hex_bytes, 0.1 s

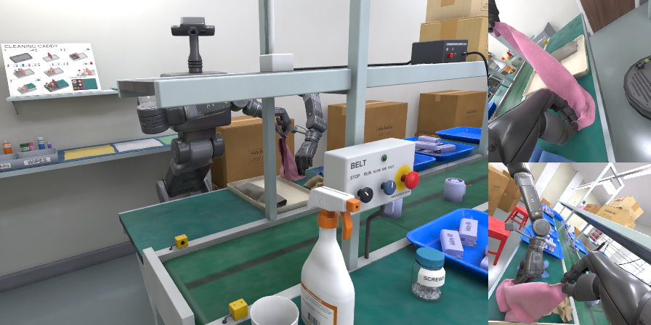R 142 244 1281, 42 91 8, 89 -42 18, 0, tips 15 39 126, 25 50 126, 7 50 126, -10 43 56, -22 42 51. L 231 446 1389, 0 100 0, 60 0 80, 0, tips 18 -36 123, 23 -50 124, 7 -45 125, -10 -43 56, -22 -42 51. Base. Camera 461, -1 27 96, 100 5 0

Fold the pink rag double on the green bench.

7FD7F87F7800800800FFF8008008008008008008008008008008008008008008007FC8057CC800800800FFF800800800800800800800800800800800800800800800800800800
